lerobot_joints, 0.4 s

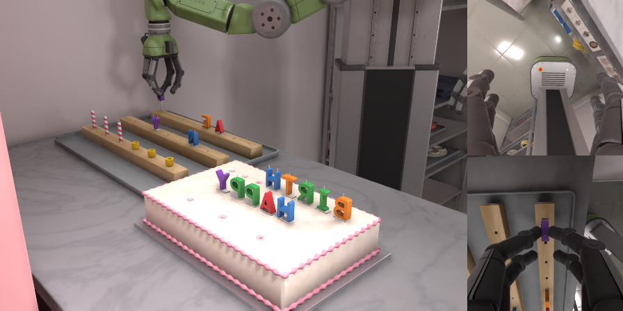R joints 100 -4 53 59 128 137 -106, 1 -633 105, 0 0 -100, -69 73 0, 5, tips 18 -10 147, 18 11 147, -18 19 147, -18 -19 147. L joints -20 -44 86 71 120 148 -130, 378 86 160, 0 0 -100, 0 -100 0, 126, tips 18 74 147, 18 -74 147, -18 -74 147, -18 74 147. Torso joints 814. Base. Camera 1308 -376 414, -93 -5 -36, -4 100 -1
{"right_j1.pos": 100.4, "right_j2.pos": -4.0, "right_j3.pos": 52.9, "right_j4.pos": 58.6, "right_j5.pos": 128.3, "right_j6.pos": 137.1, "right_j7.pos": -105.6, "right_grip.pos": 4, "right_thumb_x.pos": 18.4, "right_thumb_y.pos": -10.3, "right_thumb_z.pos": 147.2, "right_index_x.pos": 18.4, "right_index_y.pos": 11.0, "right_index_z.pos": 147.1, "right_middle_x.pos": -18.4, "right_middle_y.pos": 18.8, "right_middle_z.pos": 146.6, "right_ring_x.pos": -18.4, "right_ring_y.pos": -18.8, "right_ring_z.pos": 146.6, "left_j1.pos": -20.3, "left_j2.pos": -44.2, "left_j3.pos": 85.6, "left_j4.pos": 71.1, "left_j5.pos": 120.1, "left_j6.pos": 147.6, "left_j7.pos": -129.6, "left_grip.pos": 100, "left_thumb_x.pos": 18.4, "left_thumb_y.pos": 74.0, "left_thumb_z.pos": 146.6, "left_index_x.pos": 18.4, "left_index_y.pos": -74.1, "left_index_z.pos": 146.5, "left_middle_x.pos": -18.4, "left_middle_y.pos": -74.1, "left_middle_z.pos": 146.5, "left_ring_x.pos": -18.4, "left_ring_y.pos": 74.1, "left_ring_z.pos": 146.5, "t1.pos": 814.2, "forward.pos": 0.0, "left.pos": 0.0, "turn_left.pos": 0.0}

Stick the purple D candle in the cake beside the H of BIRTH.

{"right_j1.pos": 94.1, "right_j2.pos": -13.9, "right_j3.pos": 69.0, "right_j4.pos": 59.1, "right_j5.pos": 116.7, "right_j6.pos": 151.8, "right_j7.pos": -110.9, "right_grip.pos": 0, "right_thumb_x.pos": 18.4, "right_thumb_y.pos": -3.5, "right_thumb_z.pos": 144.6, "right_index_x.pos": 18.4, "right_index_y.pos": 1.0, "right_index_z.pos": 143.1, "right_middle_x.pos": -18.4, "right_middle_y.pos": 18.9, "right_middle_z.pos": 146.8, "right_ring_x.pos": -18.4, "right_ring_y.pos": -18.9, "right_ring_z.pos": 146.8, "left_j1.pos": -20.2, "left_j2.pos": -44.1, "left_j3.pos": 85.6, "left_j4.pos": 71.0, "left_j5.pos": 120.1, "left_j6.pos": 147.6, "left_j7.pos": -129.7, "left_grip.pos": 100, "left_thumb_x.pos": 18.4, "left_thumb_y.pos": 74.0, "left_thumb_z.pos": 146.6, "left_index_x.pos": 18.4, "left_index_y.pos": -74.1, "left_index_z.pos": 146.5, "left_middle_x.pos": -18.4, "left_middle_y.pos": -74.1, "left_middle_z.pos": 146.5, "left_ring_x.pos": -18.4, "left_ring_y.pos": 74.1, "left_ring_z.pos": 146.5, "t1.pos": 814.1, "forward.pos": 0.0, "left.pos": 0.0, "turn_left.pos": 0.0}
